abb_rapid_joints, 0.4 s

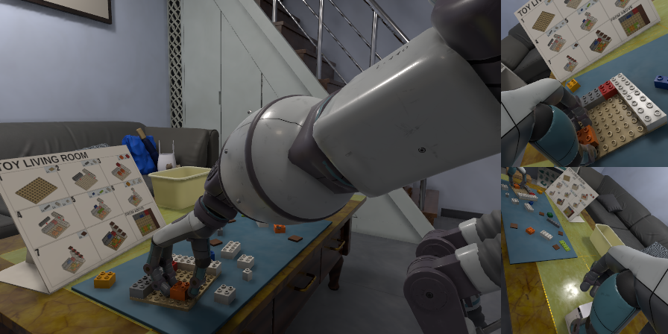R joints 80 97 -68 119 106 -34 -36, 542 -458 276, 0 0 -100, 70 71 0, 50, tips 22 23 153, 30 93 155, 6 93 154. L joints 17 63 -17 116 12 -51 69, 542 451 39, 2 -1 -100, -95 -30 -2, 29, tips 22 -33 154, 34 -82 155, 9 -83 155. Torso joints 288. Camera 105 865 369, 55 -82 -16, -83 -56 1
T_ROB_R: MoveAbsJ [80.4,96.8,-67.9,118.6,105.5,-34.3,-36.0], vmax, fine, tool0;
T_ROB_R: g_MoveTo 49.9;
T_ROB_R: Set_thumb [21.7,22.7,153.1];
T_ROB_R: Set_index [29.8,93.0,154.8];
T_ROB_R: Set_middle [5.9,93.0,154.4];
T_ROB_L: MoveAbsJ [17.0,63.1,-17.0,115.6,11.7,-50.6,68.6], vmax, fine, tool0;
T_ROB_L: g_MoveTo 29.3;
T_ROB_L: Set_thumb [21.7,-33.2,153.7];
T_ROB_L: Set_index [33.8,-82.5,155.0];
T_ROB_L: Set_middle [8.8,-83.1,154.7];
Set_torso [288.1];

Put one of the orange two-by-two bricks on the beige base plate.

T_ROB_R: g_MoveTo 49.6;
T_ROB_R: Set_thumb [21.7,23.0,153.1];
T_ROB_R: Set_index [29.8,93.2,154.9];
T_ROB_R: Set_middle [5.8,92.9,154.4];
T_ROB_L: MoveAbsJ [16.9,64.4,-16.5,117.6,12.2,-52.1,68.0], vmax, fine, tool0;
T_ROB_L: g_MoveTo 28.7;
T_ROB_L: Set_thumb [21.5,-33.3,152.9];
T_ROB_L: Set_index [33.7,-81.6,154.8];
T_ROB_L: Set_middle [8.8,-82.4,153.8];
